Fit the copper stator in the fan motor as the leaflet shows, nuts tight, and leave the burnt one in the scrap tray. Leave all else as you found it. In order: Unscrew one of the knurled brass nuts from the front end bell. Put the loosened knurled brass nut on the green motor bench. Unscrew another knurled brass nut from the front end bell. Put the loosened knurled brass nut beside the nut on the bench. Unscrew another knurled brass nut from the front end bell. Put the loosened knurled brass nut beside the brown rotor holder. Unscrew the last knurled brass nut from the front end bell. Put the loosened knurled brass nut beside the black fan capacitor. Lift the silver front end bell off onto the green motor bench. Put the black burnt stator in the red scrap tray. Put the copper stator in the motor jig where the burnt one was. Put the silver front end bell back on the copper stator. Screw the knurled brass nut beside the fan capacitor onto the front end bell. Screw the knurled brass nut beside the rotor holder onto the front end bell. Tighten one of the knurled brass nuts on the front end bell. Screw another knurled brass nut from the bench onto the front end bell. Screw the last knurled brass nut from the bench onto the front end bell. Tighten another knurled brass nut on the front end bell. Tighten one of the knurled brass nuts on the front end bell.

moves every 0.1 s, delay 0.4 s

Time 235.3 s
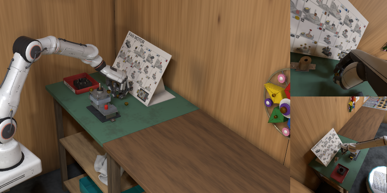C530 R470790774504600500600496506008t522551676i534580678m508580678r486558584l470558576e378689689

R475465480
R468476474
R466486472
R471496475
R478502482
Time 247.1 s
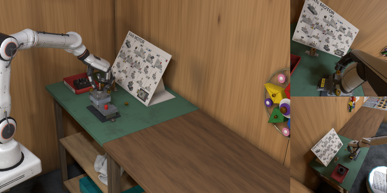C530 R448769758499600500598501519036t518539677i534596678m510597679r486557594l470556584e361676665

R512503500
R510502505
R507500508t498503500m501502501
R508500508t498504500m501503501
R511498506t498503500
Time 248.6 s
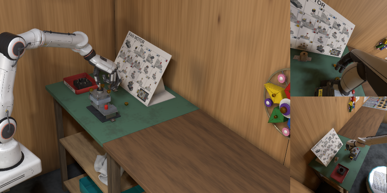C530 R456772759499600499600501506041t532533677i534596678m509595678r486557594l470556584e366679672

R498503502t477508497
R502503506t477505498
R504503506t480504498
R506502506t484504498
R509502505
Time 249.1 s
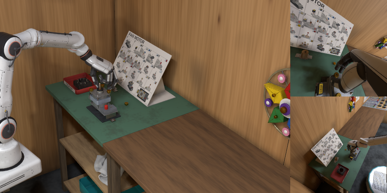C530 R452771758499600500600501505032t528542676i534596678m509595678r486557594l470556584e363678669

R513502503t492506498
R513502498t496509498
R511502493t500513498
R508502488t502517497
R504503484t502520496
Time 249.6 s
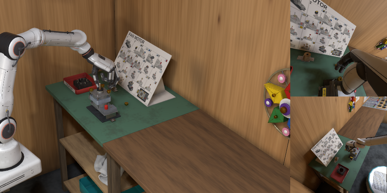C530 R454771763498600499600502505040t511534676i534596678m509595678r486557594l470556584e366680674

R502503483t500523496
R501503483t497523495
R498503484t493523495
R495503485t489523495
R494503490t485521495
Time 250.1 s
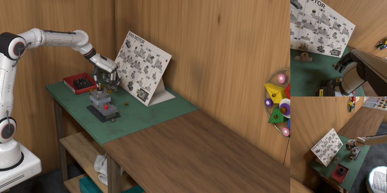C530 R456771760498600500600502505044t522530678i534596678m509595678r486557594l470556584e367679673

R496503496t482517495
R500503501t480514495
R503503505t480511496
R505502506t482510496
R507502506t485509496
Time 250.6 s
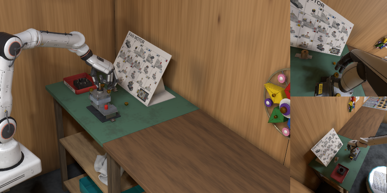C530 R452771757498600500600502506031t530543676i534596678m509595678r486557594l470556584e364678669

R511502505t489509496
R514502503t493509497
R514501498t497511497
R512501493t499514497
R509500487t499516497
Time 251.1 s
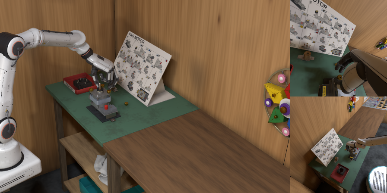C530 R453771762498600499600502506034t514540676i534596678m509595678r486557594l470556584e365679673

R505500483t498519496
R503500482t495521496
R502501482t491521495
R498501483t487521495
R494501484t483521494
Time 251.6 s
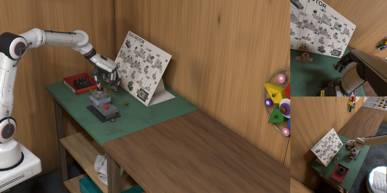C530 R456771762498600499600502505042t522532677i534596678m509595678r486557594l470556584e367680674

R494501488t480519495
R496501493t477515495
R500502499t477511495
R503503503t476508496
R504503501t478506496
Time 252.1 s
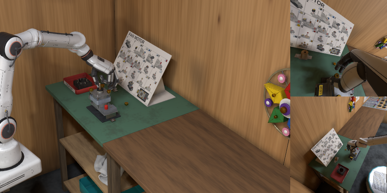C530 R453771758499600500600501505032t532542676i534596678m509595678r486557594l470556584e364678670

Rt482506497
Rt484505497
Rt485504497
Rt485503498
R503502493t485502498
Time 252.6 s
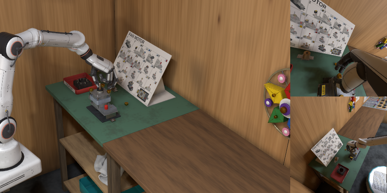C530 R452771761498600500600502505030t520544675i534596678m509595678r486557594l470556584e365678671

R504501493t486501498
R505499493t486501498
R504495493t486501498
R503490493t487502499
R502484494t487502498
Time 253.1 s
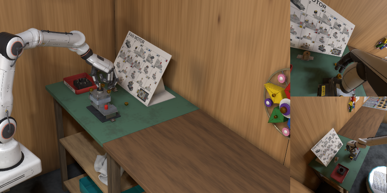C530 R453771761499600500600501505032t520542676i534596678m509595678r486557594l470556584e365679671

R501484494499496500500t487504498
R499491497500492499500t499502499
R496496497500488499500t510498502
R495496496500484498500t513497502
R494495495501482498500
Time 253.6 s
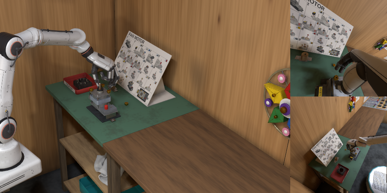C530 R454767759499600499600501506034t508540675i534596678m509595678r486557594l470556584e364678670

R494495495501481498500t505499500
R495501496501485498500
R497512497501491499500
R499516498501496500500
hold
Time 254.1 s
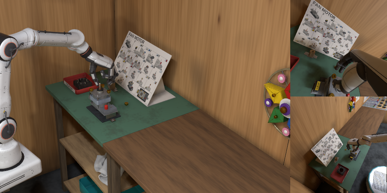C530 R452764758502600499594498533036t520538677i534596678m509595678r486557594l470556584e361676664

hold
hold
hold
hold
R499499500500507501500t500500501
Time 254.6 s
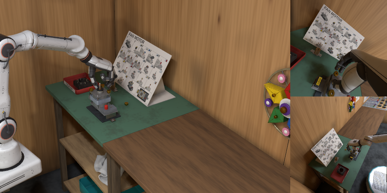C530 R451769757503600500589497545036t521538676i534596678m509595678r486557594l470556584e359676661

R499499501500515501500
R500498503500518501500
R500498503500518501500
R500498502500518501500
R499498502500516501500
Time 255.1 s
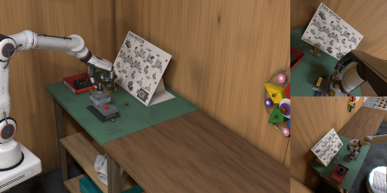C530 R451769757502600500593498538036t521538677i534596678m509595678r486557594l470556584e359676661

R500498501500510501500
hold
hold
R499499499
R498499499
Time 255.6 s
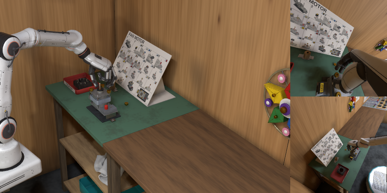C530 R451768759500600501600500507036t521538677i534596678m509595678r486557594l470556584e362677668

hold
hold
hold
Rt500507499i500494500m500495500
hold
Ri500494500m500495500
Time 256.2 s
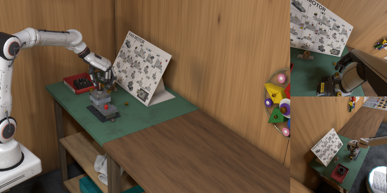C530 R450768759500600500600500506036t521538677i534596678m509595678r486557594l470556584e362677668

Rt500503500i500494500m500495500
Rt500502500i500494500m500495500
Rt500503500i500494500m500495500
Rt500503500i500494500m500495500
Rt500504500i500494500m500495500
Rt500504500i500498499m500495500
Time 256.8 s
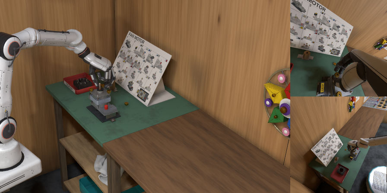C530 R450768759500600500600500506021t521545676i534587678m509588678r486557594l470556584e362677668

Rt500501500m500500499
Rt500504498i499495498m500497498r500500499
Rt501509497i498492498m500495497r500500496l501500496
R499500499t501509497
R499501498t501510498i498493498m500494498r500500496l501501496
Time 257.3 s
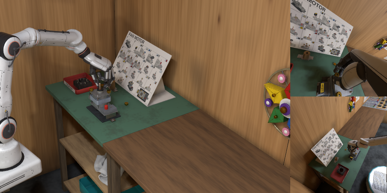C530 R450768759500600500600500506012t522549677i534581678m509582679r486557594l470556584e362677668

R499502498t501511497i498492498r500500496l501501497
Rt501512496i498491497m499493497r500501496l501501497
R500499499t501513496r500501496l500501497
Rr500501496l500501497
Rr500501496l500501497
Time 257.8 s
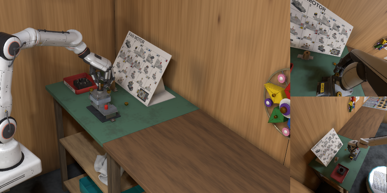C530 R450768759500600500600500506009t522550676i534580678m509582678r486557589l470557580e362677668

hold
Rr500501497l500501497
hold
R499499498t501510497i499494498m500495498l500500499
Rt500503499i500498499m500498499r500500501l500500501
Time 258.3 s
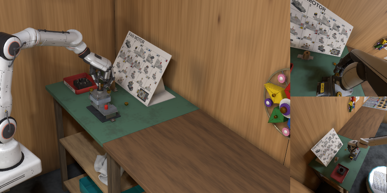C530 R450768759500600500600500506009t521550676i534579678m508581677r486558583l469558574e362677668

Rt500499500i500501500m500501500
R499498499t500499500m500501500
Rt500498500i499501500m500502500
R500499498t500497500i499502500m500502500
R501499498499499500500t500494500i500507499m500506499r500499502l501499502
R504499499t500489500i500517499m500511500r500499506l501497504
R507499500500500500500t500492500i500514499r500499505l502496505
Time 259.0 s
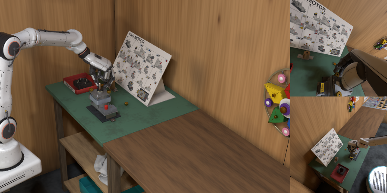C530 R450768759500600500600500506012t521549676i535581679m509583678r486558582l469559573e362677668

R511499501i500506500l501497505
R512499502r500500503l501498504
R509500505
R507499508t501504500i500499500r499500503l500500502
R509500509t502508500r499500503l500500502
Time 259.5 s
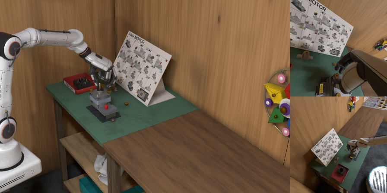C530 R452768759500600499600500507035t521538676i534596678m509594678r486557587l470556578e363678669

R512499507t502510499r500500503l500501502
R512499501t501512499r500500503
R510498494t499512498l500501501
R505499488t497509498
R500499485t494506498l500500501
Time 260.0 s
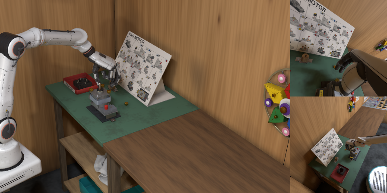C530 R456768762500600499600501507044t521530678i534596678m509595678r486557591l470554582e366679673

R498499483t490502499
R496498484t488495501
R491500487t490490502
R487501491t493486503
R487500497t498487502
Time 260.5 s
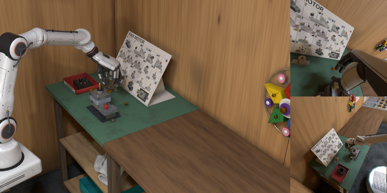C530 R460768761500600500600500506026t530548675i534595678m509595678r486557594l469555584e367680673

R490499503t501490502
R495501508t501489502
R499500512t503493501
R502499512t504500500
R504499511t505503500
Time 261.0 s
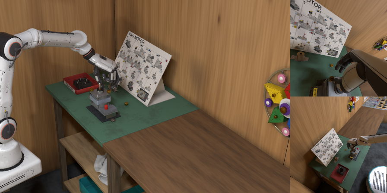C530 R456768756500600500600500507031t517543675i534595678m509595678r486557594l469555585e364678668

R508499509t506507500
R512499506t505509499
R512499500t503511498
R509498494t501511498
R504498489t498509498
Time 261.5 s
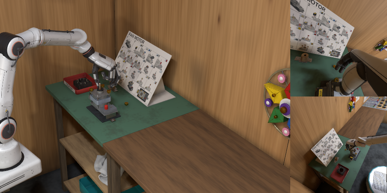C530 R456768761500600499600500507045t518529678i534595678m509595678r486557594l469555585e366679672

R500499485t496507499
R498499483t492504499
R498499483t487501500
R494499483t485497501
R490499484t482494502
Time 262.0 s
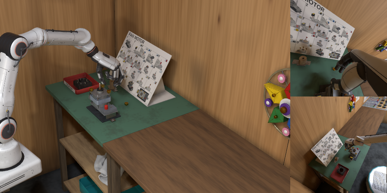C530 R460768762500600500600500506035t529539676i534595678m509595678r486557594l469555585e368680674

R489499488t476490502
R491499494t471484503
R494500499t468479503
R498502502t465476503
R501505503t465476501
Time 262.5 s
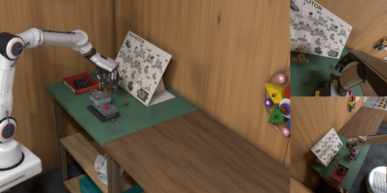C530 R457768758501600501600499505022t543552673i534595678m509595678r486557594l469555585e365678670

R504507504t468485498
R509505507t485496498
R511498506t512506501
R510498500t518512502
R508498496t522518501
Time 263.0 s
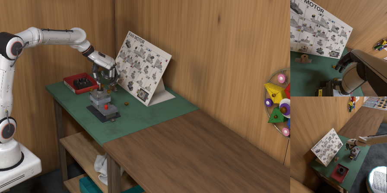C530 R455767761500600500600500506044t511530676i534595678m509595678r486557594l469555585e365679671

R505498493t524524500
R502499491t527528499
R501499490t526531497
R500499490t523533495
R497499492t519534494
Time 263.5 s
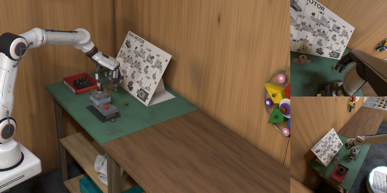C530 R459768761499600499600501507055t503519676i534595678m509595678r486557594l469555585e368680674

R494499495t515533493
R493499501t513528493
R494498507t512523494
R498497512t511518495
R502497516t512514496
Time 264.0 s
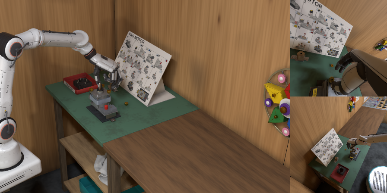C530 R457768755499600499600501508041t523533677i534595678m509595678r486557594l469555585e365678669

R503497514t515512496
Rt519512496
Rt521513496
Rt522514496
R502498506t521517496
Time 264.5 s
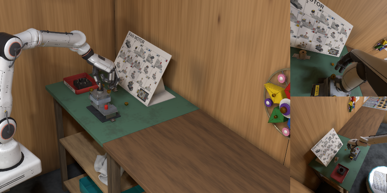C530 R455769756500600499600501507029t517545675i534595678m509595678r486557594l469555585e364678669

R503498501
R502498493t504510497
R500495489t500501500
R499492488t494496502
R498489490t489491504
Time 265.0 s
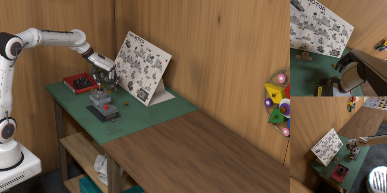C530 R454768760500600499600500508030t537544675i534595678m509595678r486557594l469555585e365678671

R499487493t485489504
R499486496500497500500t482490503
R497492499500493500500t481494501
R494499502500488499500t490496500
R492501503500484498500t495498500
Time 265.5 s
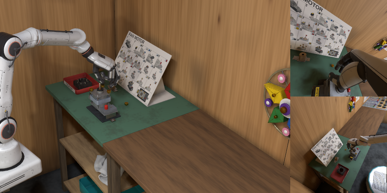C530 R455766757500600500600500506025t545549674i534595678m509595678r486557594l469555585e363677668

R491499503501483498500t500499500
R491500502501482499500
R493506501501486499500
R496514501501492500500
R498516500501496500500
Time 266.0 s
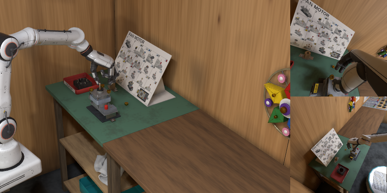C530 R453763757502600499597499523035t521539676i534595678m509595678r486557594l469555585e361676664

R499508499
hold
hold
R500499500500507501500
R501499500500514502500
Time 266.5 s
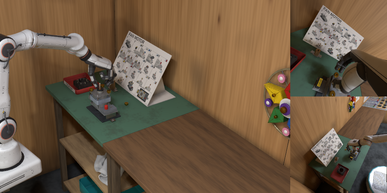C530 R450768759503600501590497543036t521538677i534595678m509595678r486557594l469555585e359676661

R501499500500517501500
R501499500499518501500
R501499500499517501500
R501499500499515501500
R504499500499509501500
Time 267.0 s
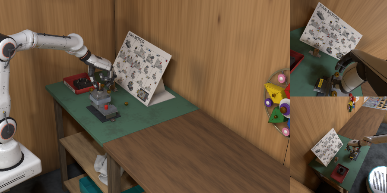C530 R450768759502600501594498534036t521538677i534595678m509595678r486557594l469555585e360676663

R507499500
R511499500
R512499502
R509499506
R507499509
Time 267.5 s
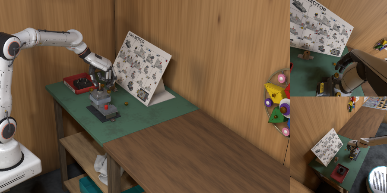C530 R451768759500600500600500507036t521538677i534595678m509595678r486557594l469555585e363678669

R509500509t503508499
R512500507t503510498
R512500500t501512498
R510499494t499511498
R504499489t497508499
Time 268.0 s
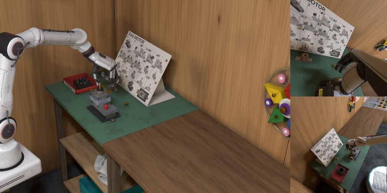C530 R455768761499600499600501507044t519530678i534595678m509595678r486557594l469555585e366679672

R500499485t495505499
R498499483t491501500
R496498484t489495501
R491500487t490490502
R487501491t493486502
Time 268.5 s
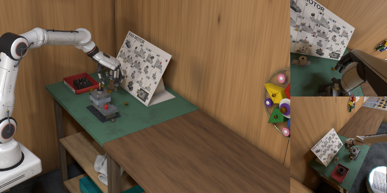C530 R460768762499600500600501506032t528542676i534595678m509595678r486557594l469555585e368680674

R487500497t497486502
R490499503t501489502
R495500508t502489502
R499500511
R502500512t504498501
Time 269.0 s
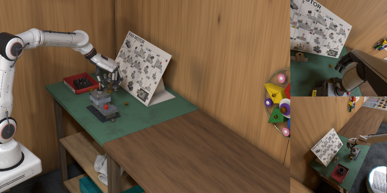C530 R458768756500600500600500506030t517544675i534595678m509595678r486557594l469555585e365678669

R504499511t505502500
R508499509t506505500
R511499506t505508499
R512499501t503510499
R509498495t500512498
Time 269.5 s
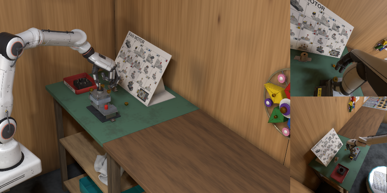C530 R455768760500600499600500507045t517529677i534595678m509595678r486557594l469555585e365679671

R504499489t498511498
R500499485t496508499
R499499483t492505499
R498499483t487502500
R494499483t485499500
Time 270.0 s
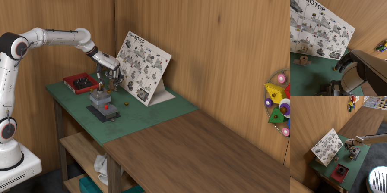C530 R460768763499600499600501507039t526535677i534595678m509595678r486557594l469555585e368680675

R490499484t482495501
R490499488t478490502
R491499493t473485503
R494500498t469481503
R497503503t467478503
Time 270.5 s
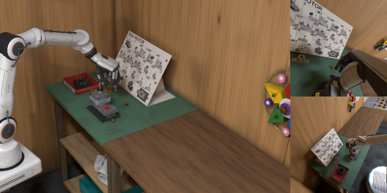C530 R458768759500600501600500506026t540548675i534595678m509595678r486557594l469555585e365679671

R501505504t465479501
R505506505t470488498
R509504507t485498497
R511499506t501504500
R510499500t508509501
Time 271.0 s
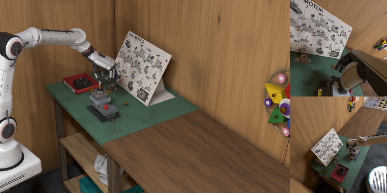C530 R455766760500600501600500505035t526540676i534595678m509595678r486557594l469555585e365678670

R509498495t514515501
R505499491t518520501
R502499489t520524500
R500499489t523525499
R498499490t523524498
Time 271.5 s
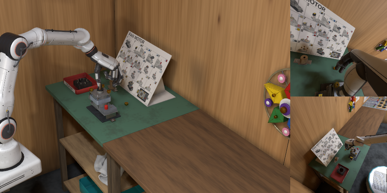C530 R459768763499600499600501507053t497521675i534595678m509595678r486557594l469555585e368680674

R495498491t522522497
R491498494t518514497
R489499499t512505499
R490498505t509499500
R494498511t508492502
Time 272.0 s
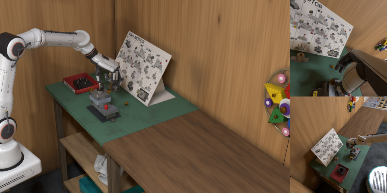C530 R459769757499600499600501507036t515538676i534595678m509595678r486557594l469555585e366679670

R497498515t508487503
R497498513t511484504
R495498510t515482505
Rt518479505
Rt520477505
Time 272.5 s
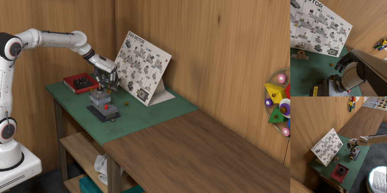C530 R456769756500600499600500507019t521556672i534595678m509595678r486557594l469555585e364678669

R494499506t521475505
R498499503t523473505
R502498500t524472504
R505495498t524472503
R505491497t521474502
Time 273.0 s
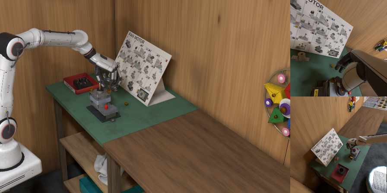C530 R457768757500600499600500508023t516551673i534595678m509595678r486557594l469555585e365678670

R501486500
R496486503501501500500
R492490503501497499500t504500500
R490496501500491499500t487514500
R486499501500487499500t484517499
